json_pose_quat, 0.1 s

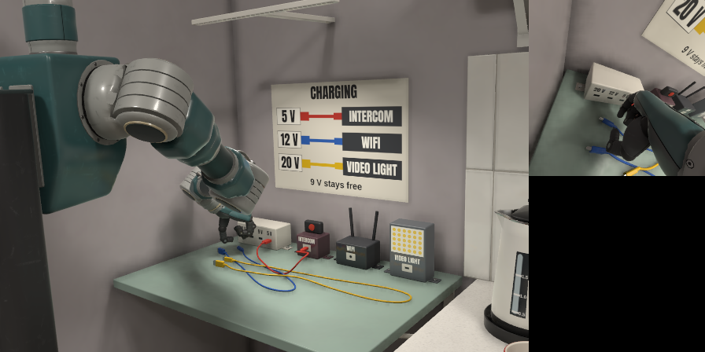R 692 0 30, 13 4 -99, 71 -70 7, 13, tips 17 27 106, 17 67 108, 7 44 74, -10 41 66, -22 39 60. Base. Camera -595 -589 455, 92 36 -17, 35 -93 -5
{"arm": {"position": [0.692, 0.000, 0.030], "rotation": [0.008, 0.919, 0.387, 0.070], "gripper": 0.013, "thumb": [0.017, 0.027, 0.106], "index": [0.017, 0.067, 0.108], "middle": [0.007, 0.044, 0.074], "ring": [-0.010, 0.041, 0.066], "little": [-0.022, 0.039, 0.060]}, "base": [0.000, 0.000, 0.000]}

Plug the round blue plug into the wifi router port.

{"arm": {"position": [0.695, -0.003, 0.031], "rotation": [0.009, 0.919, 0.387, 0.070], "thumb": [0.017, 0.027, 0.107], "index": [0.017, 0.066, 0.108], "ring": [-0.010, 0.041, 0.065], "little": [-0.021, 0.039, 0.060]}}
